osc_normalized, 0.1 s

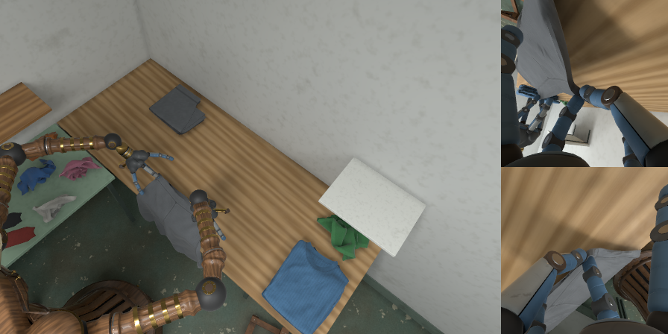R 750 -162 910, 10 0 -100, -98 15 -9, 0, tips 0 -9 181, 129 0 171, 1 7 182, -115 0 177. L 749 203 910, 22 -65 -73, 19 76 -62, 0, tips 0 3 178, 116 0 177, -1 -15 176, -116 0 177. Base. Camera 364 -648 2520, 41 28 -87, 64 -76 6

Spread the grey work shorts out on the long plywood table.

[0.019, -0.002, -0.006, 0.000, 0.000, 0.000, 1.00, 0.000, 0.000, 0.000, 0.000, 0.000, 0.000, 0.000, 0.000, 0.000, 0.000, 0.000, 0.000, 0.021, -0.001, -0.006, 0.001, 0.005, -0.001, 1.00, 0.000, 0.000, 0.000, 0.000, 0.000, 0.000, 0.000, 0.000, 0.000, 0.000, 0.000, 0.000, 0.000, 0.000, 0.000]
